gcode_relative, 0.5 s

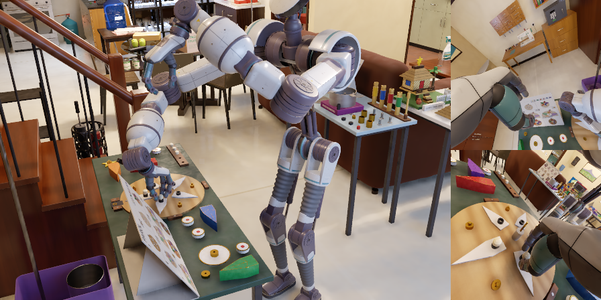R 651 -171 849, 1 0 -100, -97 -24 -1, 21, tips 22 37 153, 29 79 154, 6 79 154. L 694 7 1371, -1 0 -100, -100 0 1, 50, tips 22 -23 153, 30 -93 155, 6 -93 154. Camera 1435 1262 1819, -56 -70 -43, -77 64 -3

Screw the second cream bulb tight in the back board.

T1 G91 G1 X-0.4 Y-0.5 Z-0.8 A0.0 B0.0 C-12.6 S10.6
T1 M100 (thumb) -0.4 3.7 0.0
T1 M100 (index) 0.0 -2.8 0.2
T1 M100 (middle) -0.5 -3.5 0.2
T2 G91 G1 X0.0 Y-0.1 Z0.0 A0.0 B0.0 C0.0 S50.7
